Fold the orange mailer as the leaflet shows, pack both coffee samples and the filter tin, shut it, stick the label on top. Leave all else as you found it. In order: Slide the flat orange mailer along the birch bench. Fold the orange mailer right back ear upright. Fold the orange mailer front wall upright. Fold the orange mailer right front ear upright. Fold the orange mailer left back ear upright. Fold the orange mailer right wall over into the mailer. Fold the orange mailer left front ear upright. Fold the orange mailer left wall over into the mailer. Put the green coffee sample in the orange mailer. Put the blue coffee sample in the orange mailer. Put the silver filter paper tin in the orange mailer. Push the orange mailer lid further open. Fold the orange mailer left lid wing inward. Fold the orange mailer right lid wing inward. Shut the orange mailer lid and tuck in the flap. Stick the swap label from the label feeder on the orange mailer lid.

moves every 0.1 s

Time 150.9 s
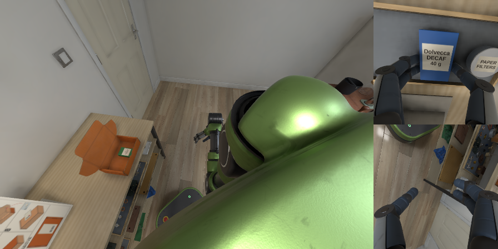C555 R526698357446582481423443473068t500457646i512542647m488541646e536656278 L294693136500600500401500517054t500536645i512465647m488465647e385618174

Lt500497500i500502500m500502500
Lt500495499i500504499m500503499
Lt500492498i500506498m500506499
hold
L502498500t500491498i500508499m500508499
L502493500
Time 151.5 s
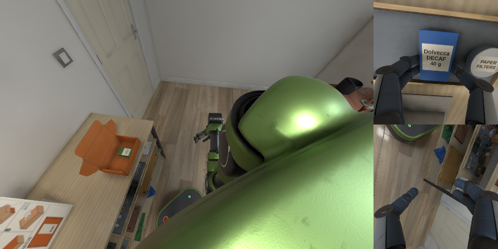C555 R526698357446582481423443473068t500457646i512542647m488541646e536656278 L294693136500600500401500517051t500534645i512466647m488466646e385618174

L502486500
L501475500
L503467501
L512463503501501496500
